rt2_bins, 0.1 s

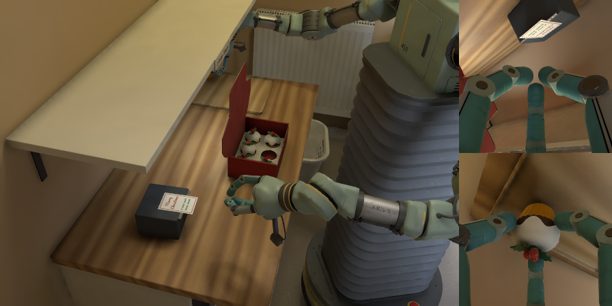R 598 -548 53, 42 -14 -90, 31 95 0, 45, tips 0 -30 146, 26 15 147, -27 16 146. L 634 289 164, 66 -56 -50, 65 76 0, 8, tips 0 12 147, 10 -6 147, -10 -5 147. Base. Camera 746 988 886, -11 -76 -64, -99 14 1

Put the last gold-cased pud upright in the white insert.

0 110 136 129 127 123 137 201 128 128 128 128 128 128 128 128 128 128 128 128 128 128 128 240 128 128 128 128 128 128 128 128 128 128 128 128
